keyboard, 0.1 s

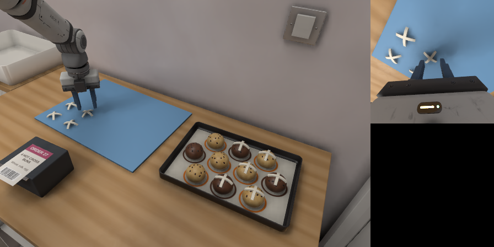R -319 508 716, 0 100 -1, 96 0 27, 40. Base. Camera 558, 2 63 78, 100 -4 0

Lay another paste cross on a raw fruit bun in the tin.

> a4 f9 w1
